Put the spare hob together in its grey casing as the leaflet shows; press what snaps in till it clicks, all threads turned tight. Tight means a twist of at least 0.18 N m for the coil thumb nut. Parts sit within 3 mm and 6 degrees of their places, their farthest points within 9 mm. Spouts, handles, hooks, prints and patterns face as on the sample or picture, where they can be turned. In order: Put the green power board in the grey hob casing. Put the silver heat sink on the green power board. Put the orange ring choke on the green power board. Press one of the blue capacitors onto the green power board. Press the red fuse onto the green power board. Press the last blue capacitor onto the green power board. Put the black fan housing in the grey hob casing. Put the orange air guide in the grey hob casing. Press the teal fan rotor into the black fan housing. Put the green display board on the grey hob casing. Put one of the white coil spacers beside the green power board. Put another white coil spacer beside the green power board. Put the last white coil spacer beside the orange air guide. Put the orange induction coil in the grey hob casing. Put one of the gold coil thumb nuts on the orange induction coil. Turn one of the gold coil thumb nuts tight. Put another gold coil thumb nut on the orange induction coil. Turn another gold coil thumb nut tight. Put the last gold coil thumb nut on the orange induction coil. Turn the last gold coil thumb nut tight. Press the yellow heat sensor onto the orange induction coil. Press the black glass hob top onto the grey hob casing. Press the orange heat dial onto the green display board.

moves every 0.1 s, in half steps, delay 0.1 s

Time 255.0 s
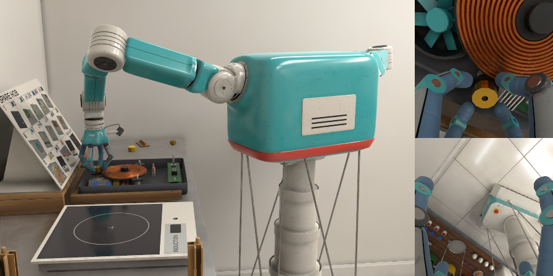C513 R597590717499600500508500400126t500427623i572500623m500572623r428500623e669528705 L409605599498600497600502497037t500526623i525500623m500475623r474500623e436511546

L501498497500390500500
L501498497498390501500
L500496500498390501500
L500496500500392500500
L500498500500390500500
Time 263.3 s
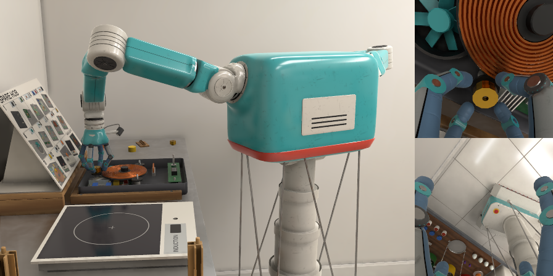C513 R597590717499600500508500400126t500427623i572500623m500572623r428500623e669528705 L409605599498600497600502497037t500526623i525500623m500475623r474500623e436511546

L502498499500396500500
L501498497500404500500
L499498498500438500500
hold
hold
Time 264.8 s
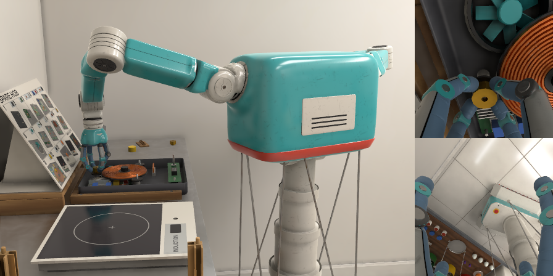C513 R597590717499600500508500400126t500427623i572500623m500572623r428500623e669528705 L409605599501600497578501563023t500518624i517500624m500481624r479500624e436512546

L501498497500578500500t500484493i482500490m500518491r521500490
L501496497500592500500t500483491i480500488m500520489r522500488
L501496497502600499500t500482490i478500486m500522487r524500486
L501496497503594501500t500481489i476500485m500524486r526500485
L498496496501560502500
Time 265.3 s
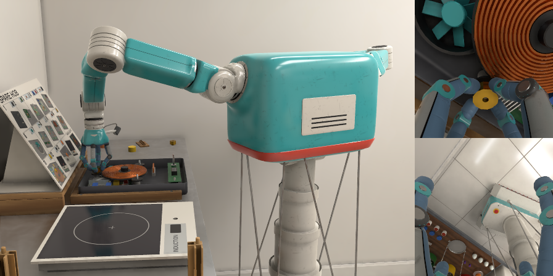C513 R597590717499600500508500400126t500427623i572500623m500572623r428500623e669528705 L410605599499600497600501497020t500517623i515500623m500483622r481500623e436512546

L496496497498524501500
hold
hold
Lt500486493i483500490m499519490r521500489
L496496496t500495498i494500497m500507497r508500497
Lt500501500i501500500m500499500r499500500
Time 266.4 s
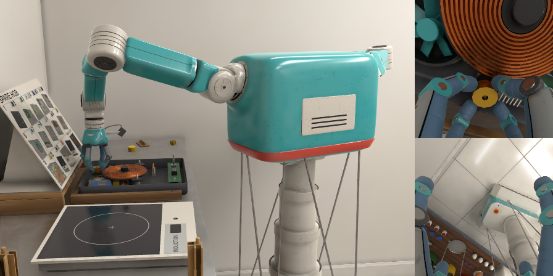C513 R597590717499600500508500400126t500427623i572500623m500572623r428500623e669528705 L410605599498600497595501470028t500521623i519500623m500479623r476500623e436511546

Lt500503500i505500501
Lm500498500
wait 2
L500494500
L500482500
L499470498
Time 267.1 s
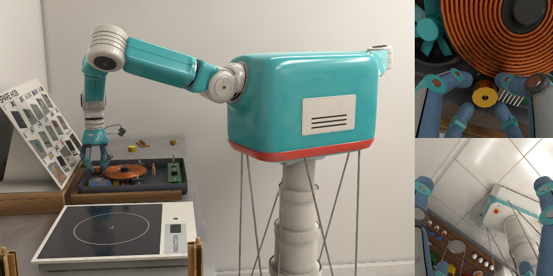C513 R597590717499600500508500400126t500427623i572500623m500572623r428500623e669528705 L410605599498600497595501470036t500525623i525500624m500475623r475500623e436511546

L501458497
L502448499e517462498
L500434500e522458496
L500424500
L499422498502498499500
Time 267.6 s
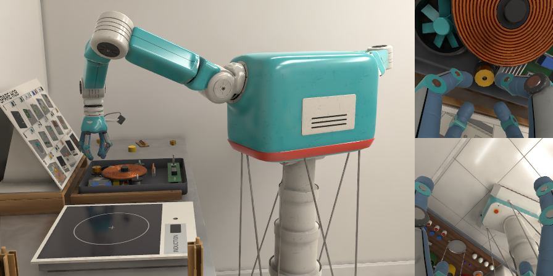C513 R597590717499600500508500400126t500427623i572500623m500572623r428500623e669528705 L409593599498600497595501470036t500525623i525500624m500475623r475500623e440502546

L499426498502496499500
L499442498503494496500
L500460500503492496500
L500480500
hold
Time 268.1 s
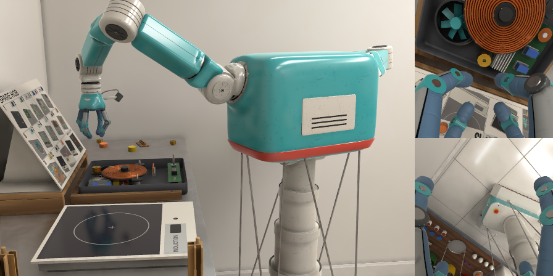C513 R597590717499600500508500400126t500427623i572500623m500572623r428500623e669528705 L409576599500600500597500474036t500525623i525500624m500475623r475500623e447492545

hold
L499498498
B501500499
B508500493
B521500481
L499500507 B535499466
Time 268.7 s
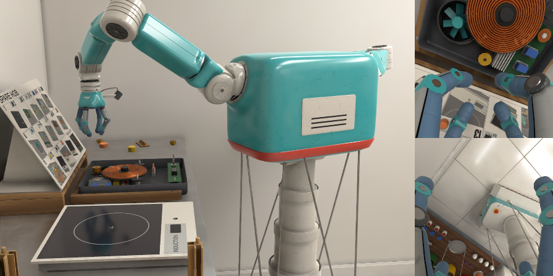C513 R597589717499600500508500400126t500427623i572500623m500572623r428500623e668528706 L409576600500600500597500475036t500525623i525500624m500475623r475500623e446492547

B546499455
R501500502 L500498504 B554498447
B558497443
B558496446
B553495454
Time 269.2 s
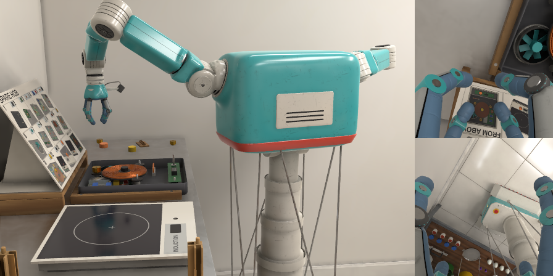C513 R606589735499600500492500400126t500427623i572500623m500572623r428500623e675528712 L402576649500600500591500460036t500525623i525500624m500475623r475500623e430492591

B543495466
B530493487
R500494494 L500496492 B517492506
L500496489501498499500
hold
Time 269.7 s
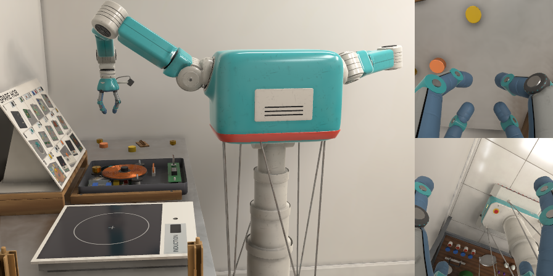C513 R616590748499600500477499403126t500427623i572500623m500572623r428500623e681528714 L402576692500600499585500447036t500525623i525500624m500475623r475500623e421492629

hold
hold
hold
L499498499
hold
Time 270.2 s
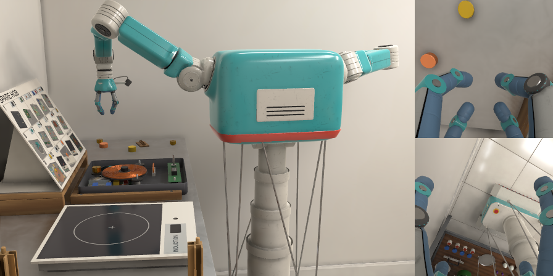C513 R614590749499600500480500402126t500427623i572500623m500572623r428500623e679528717 L401576688500600500586500450036t500525623i525500624m500475623r475500623e422492626

hold
hold
L492508518500496500500 B500500500
L481518539500490500500
L470530562500484500500
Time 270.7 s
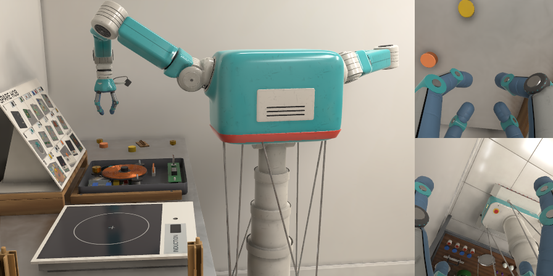C513 R614590749499600500480500402126t500427623i572500623m500572623r428500623e679528717 L400576689500600500587500450036t500525623i525500624m500475623r475500623e421494627

L464536576500480500500
L461542585501478501500e445668553
L459544589501478501500
L463544593500478503500
L463544593500478503500
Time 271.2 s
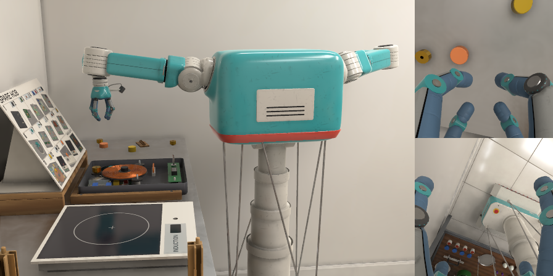C513 R614589749499600500480500402126t500427623i572500623m500572623r428500623e679528717 L390587709501600500594499467036t500525623i525500624m500475623r475500623e407529639

L462542592500478503500
L464540585501480501500
L473532568501484501500
L480520546501490501500
L488508522
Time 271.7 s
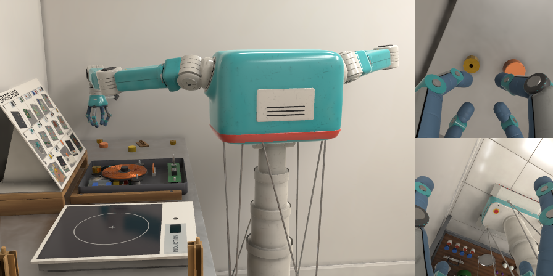C513 R614590749499600500480500402126t500427623i572500623m500572623r428500623e679528717 L381598732501600499599499486036t500525623i525500624m500475623r475500623e413546667

L495500507500498503500
hold
hold
L500514497
L500530497
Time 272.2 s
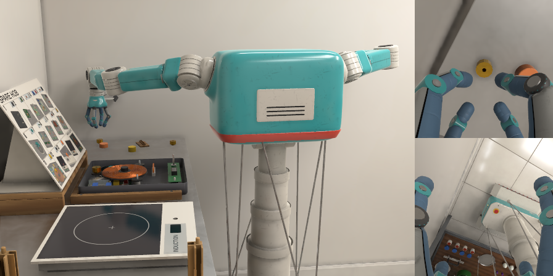C513 R614590749499600500480500402126t500427623i572500623m500572623r428500623e679528717 L380599735500600499599500488036t500525623i525500624m500475623r475500623e415546672

L501546499501498499500
L501550499
L501546499
L501538499
L501530499
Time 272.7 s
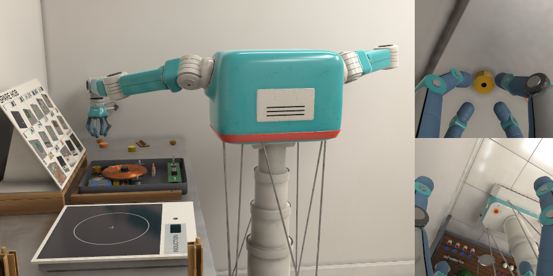C513 R614590749499600500480500402126t500427623i572500623m500572623r428500623e679528717 L380611735500600500599500489036t500525623i525500624m500475623r475500623e417551673

L500520500
L499508499
hold
hold
Lt500496500i495500499m500503500r505500499
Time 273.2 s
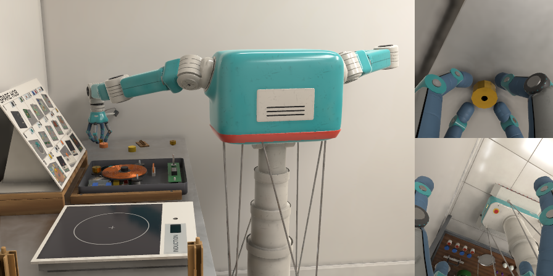C513 R614590749499600500480500402126t500427623i572500623m500572623r428500623e679528717 L380616735500600500599500489036t500525623i525500624m500475623r475500623e418554674

Lt500495500i494500499m500504500r506500499
L501498499t500495500i494500500r506500500
Lt500495500i495500500m500504500r505500500
Lt500495500i495500500m500504500r504500500
Lt500495500i495500500m500504500r505500500
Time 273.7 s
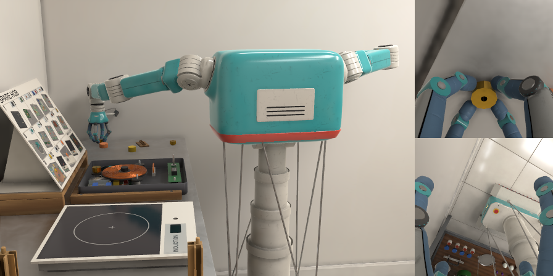C513 R614590749499600500480500402126t500427623i572500623m500572623r428500623e679528717 L380616735500600500599500489027t500519623i519500623m500479623r481500623e418554674

Lt500501500i500500499m500504501r500500499
Lt500496498i493500497m500505498r507500497
Lt500488494i483500491m500515492r516500491
Lt500482490i475500486m500522486r525500486
Lt500481490i474500485m500523486r525500485
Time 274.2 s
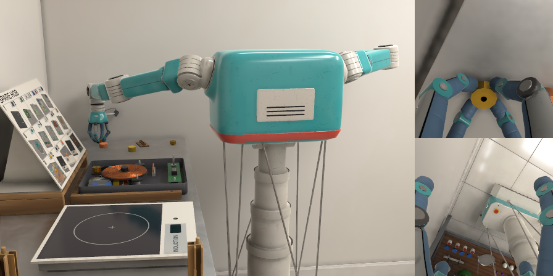C513 R614590749499600500480500402126t500427623i572500623m500572623r428500623e679528717 L380616735500600500599500489021t500517623i517500623m500482623r482500623e418554674

Lt500482490i475500485
hold
hold
L500480500
L501460499
L506438497
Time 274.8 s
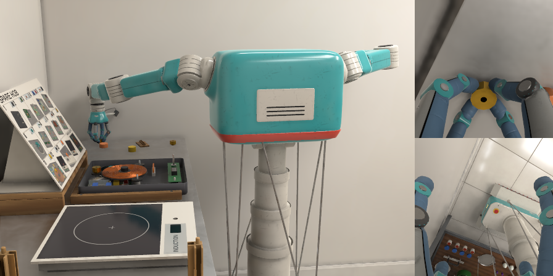C513 R614590749499600500480500402126t500427623i572500623m500572623r428500623e679528717 L380615735500600500599500489020t500516623i517500623m500483622r483500622e417553674

L516428496
L530430494500508500500
L546440494500518500500
L557458491500526500500
L567474490500534500500
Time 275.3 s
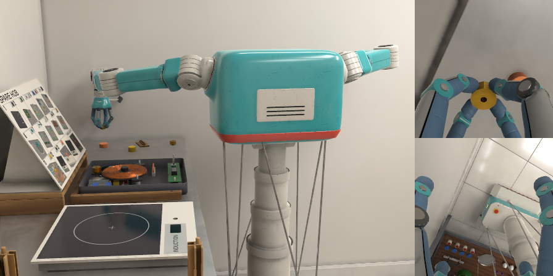C513 R614590749499600500480500402126t500427623i572500623m500572623r428500623e679528717 L386599734500600500599500483020t500516623i517500623m500483622r483500622e413546667

L573486488500538500500
L577492489500538497500
L577496489500536497500
L575498491500536500500
L575496491500538500500
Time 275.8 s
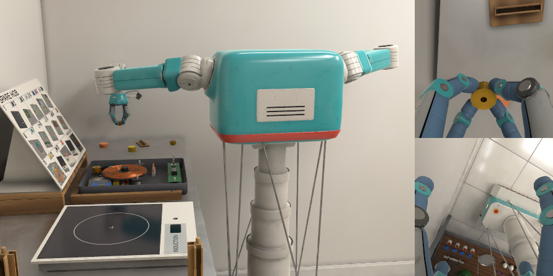C513 R614590749499600500480500402126t500427623i572500623m500572623r428500623e679528717 L406596732500600500588500452020t500516623i517500623m500483622r483500622e410544660

L573496490500536497500
L560496491500530497500
L543496493500520500500
L523498495500510500500
hold
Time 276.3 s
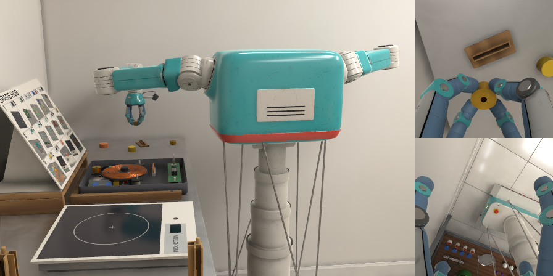C513 R614590749499600500480500402126t500427623i572500623m500572623r428500623e679528717 L422596730500600500570500429020t500516623i517500623m500483622r483500622e410544659

hold
L500496500i475501485r524501486
hold
Li475501485r524501486 B495500506
Li475501485r524501486 B487500517
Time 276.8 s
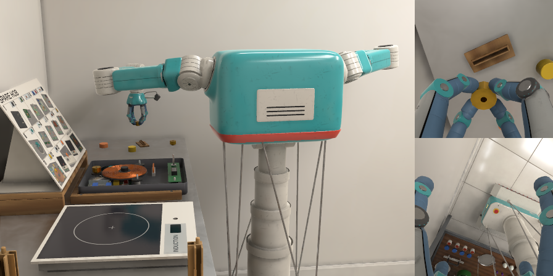C513 R614590749499600500480500402126t500427623i572500623m500572623r428500623e679528717 L424596730500600500569500428020t500516623i517500623m500483622r483500622e410544659

Li475501485r524501486 B478500530
R499494493 L499494490i475501485r524501486 B469500540
Li475501485r524501486 B461501553
L499496496i475502485r524502486 B454501565
R499498498 L500496497i475502485r524502486 B448501576
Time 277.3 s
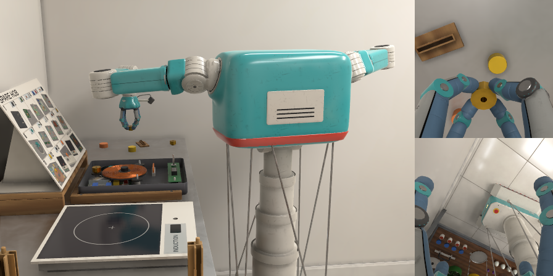C513 R606590742499600500490500401126t500427623i572500623m500572623r428500623e675528717 L419596703500600500576500435020t500516623i517500623m500483622r483500622e413544631

L499496496i475502485r524502486 B445502585
Li475502485r524502486 B442502595
R498498501 Li475502485r524502486 B441502604
L501496497i475502485r524502486 B441502606
Li475502485r524502486 B445505600
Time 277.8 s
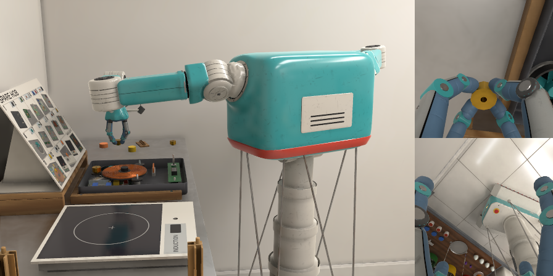C513 R591590722499600500514500401126t500427623i572500623m500572623r428500623e664528715 L419596641500600500589500455020t500516623i517500623m500483622r483500622e430544569

Li475502485r524502486 B449505598
Li475502485r524502486 B455506593
Li475502485m500523486r524502486 B461507585
R500498502 Li475502485r524502486 B468508575
R502498502 L500498502i475502485r524502486 B476509563
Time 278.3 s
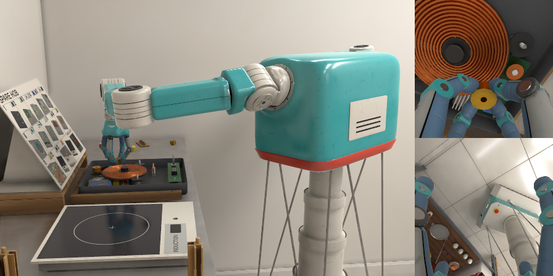C513 R580589703499600500536500407126t500427623i572500623m500572623r428500623e652528712 L430596583500600500597500476020t500516623i517500623m500483622r483500622e458544517

L499500504i475502485r524502486 B485510551
Li475502485r524502486 B495511540
Li475502485r524502486 B502511530
R498500502 L496500504i475502485r524502486 B507511523
Li475502485r524502486 B511512526
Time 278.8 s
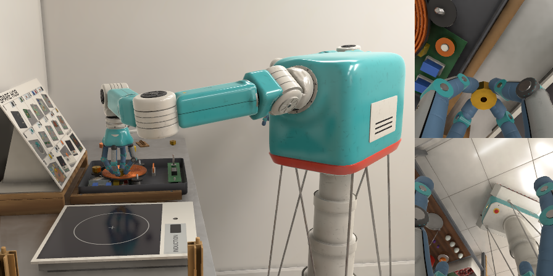C513 R568589696499600500548500412126t500427623i572500623m500572623r428500623e639528715 L436596558500600500599500490020t500516623i517500623m500483622r483500622e472544495

Li475502485r524502486 B515513529
R498498500 Li475502485r524502486 B519515533
L500498500i475502485r524502486 B522516541
Li475502485r524502486 B524517548
L500498498i475502485r524503486 B526519553
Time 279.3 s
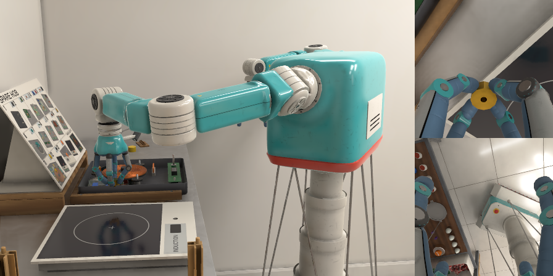C513 R540590696499600499564500423126t500427623i572500623m500572623r428500623e606528727 L436596535500600500600500508020t500516623i517500623m500483622r483500622e483544481

Li475503485r524503486 B527520556
R498498499 Li475503485r524503486 B527522556
Li475503485r524503486 B527524555
Li475503485r524503486 B526526553
Lt500482489i475503485r524503486 B524528548
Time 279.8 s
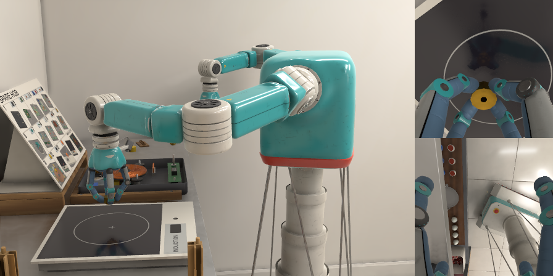C513 R497589686500600499582500443126t500427623i572500623m500572623r428500623e552528734 L441596504500600500594500535020t500516623i517500623m500483622r483500622e501544464

Li475503485r524503486 B521530541
Li475503485r524503487 B518532531
R503498499 Lt500482490i475503485r524503487 B513534520
Li475503485r524503487 B509535509
R504496501 L502496501i475503485r524503486 B504537498
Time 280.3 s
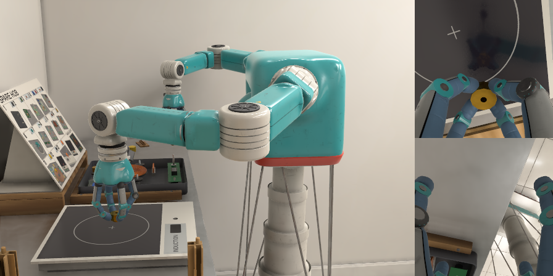C513 R465590672500600499593500462126t500427623i572500623m500572623r428500623e509528730 L450596481500600500584500555020t500516623i517500623m500483622r483500623e517544455

Li475503485r524503486
R506496502 L503494502i475503485r524503486
L503494502i475503485r524503486
Li475503485r524503486
Li475503485r524503486
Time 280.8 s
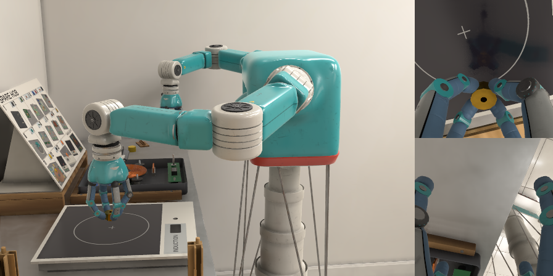C513 R465590673500600499592500461126t500427623i572500623m500572623r428500623e509528731 L446596483500600500585500553020t500516623i517500623m500483622r483500623e513544456

Li475503485r524503486
Li475503485r524503486
Li475503485r524503486
Li475503485r524503486
Li475503485r524503486
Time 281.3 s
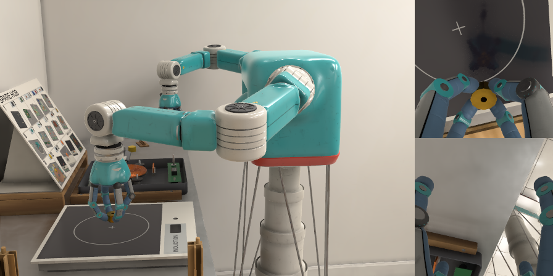C513 R464590672500600499593500462126t500427623i572500623m500572623r428500623e507528731 L447596481500600500584500555020t500516623i517500623m500483622r483500623e515544455

L500498503500496500500i475503485r524503486 B500500500
L502496514500484500500i475503485r524503486
L499496529500470500500i475503485r524503486
R501496496 L507496538500452500500i475503485r524504486
L510494547499440502500i475503485r524504486
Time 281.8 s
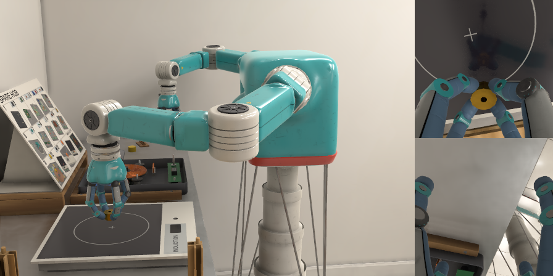C513 R463590672500600499592499462126t500427623i572500623m500572623r428500623e507528731 L445596485500600500577500564020t500516623i517500623m500483622r483500623e512545456

R500498500 L499498562500434500500i475503485r524504486
R500500503 L494498565500430500500i475504485r524504486
L497498565500428500500i475504485r524504486
L500496563500430500500i475504485r524504486
R504496501 L499496564502430501500i475504485r524504486
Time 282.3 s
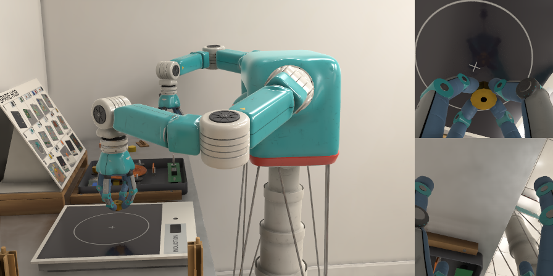C513 R464590672500600499593500462126t500427623i572500623m500572623r428500623e507528731 L447596500500600500527500596020t500516623i517500623m500483622r483500623e507549461

L498496563502430501500i475504485r524504486
L500496563500428500500i475504485r524504486
L500496563500428500500i475504485r524504486e466512532
R502498501 L499496564500428500500i475504485r524504486e463502532
L500498563500428500500i475504485r524504486
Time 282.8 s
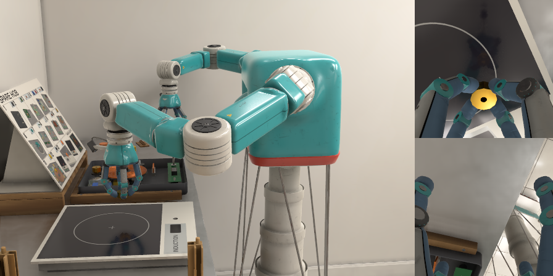C513 R464589672500600499593500462126t500427623i572500623m500572623r428500623e507528731 L446596517499600500463500593020t500516623i517500623m500483622r483500623e499554468

L500498563500428500500i476504485r524504486e468504533
L499496562500430500500i476504485r524504486e468496533
L499496562502428501500i476504485r524504486e467500538
L500498563502428501500i476504485r524504485e468502539
L500498563500428500500i476504485r524504485e468496539
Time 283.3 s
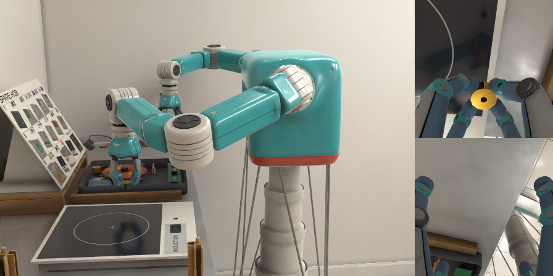C513 R464590672500600499593500462126t500427623i572500623m500572623r428500623e507528731 L445596534499600500414499550020t500516623i517500623m500483622r483500623e489554477

L500496563500430500500i476504486r524504486e469500544
L500496563500430500500i476504485r524504486e470496543
L500496563502428501500i476504485r524504486e470490543
L500496560502428501500i476504485r524504486
L500498560500428500500i476504485r524504486
